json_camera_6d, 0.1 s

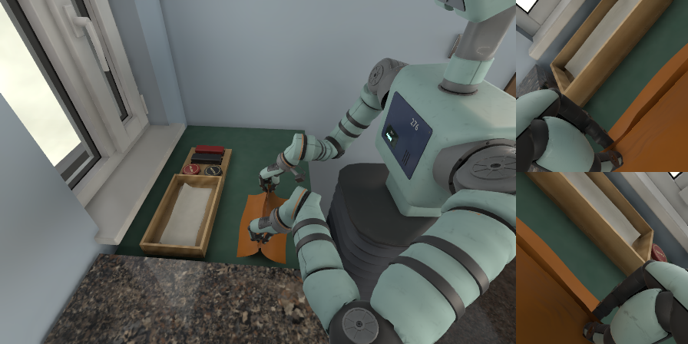R 36 61 837, 2 75 66, -99 -8 12, 0, tips 12 33 103, 14 46 104, 6 37 52. L 9 192 689, 1 75 66, 99 9 -12, 0, tips 13 -32 104, 14 -45 104, 6 -38 53. Base. Camera 663, 0 -75 -66
{"right": {"position": [0.036, 0.061, 0.837], "rotation": [-0.145, 0.654, -0.742, -0.989, -0.082, 0.121], "gripper": 0.000, "thumb": [0.012, 0.033, 0.103], "index": [0.014, 0.046, 0.104], "middle": [0.006, 0.037, 0.052]}, "left": {"position": [0.009, 0.192, 0.689], "rotation": [0.145, -0.657, 0.740, 0.989, 0.088, -0.115], "gripper": 0.000, "thumb": [0.013, -0.032, 0.104], "index": [0.014, -0.045, 0.104], "middle": [0.006, -0.038, 0.053]}, "base": [0.000, 0.000, 0.000]}

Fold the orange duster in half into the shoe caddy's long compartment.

{"right": {"position": [0.027, 0.035, 0.816], "rotation": [-0.145, 0.656, -0.741, -0.989, -0.085, 0.119], "gripper": 0.000, "thumb": [0.014, 0.042, 0.100], "index": [0.015, 0.036, 0.100], "middle": [0.006, 0.037, 0.053]}, "left": {"position": [0.001, 0.166, 0.667], "rotation": [0.145, -0.658, 0.739, 0.989, 0.091, -0.114], "gripper": 0.000, "thumb": [0.014, -0.042, 0.100], "index": [0.016, -0.036, 0.101], "middle": [0.006, -0.038, 0.053]}, "base": [0.000, 0.000, 0.000]}
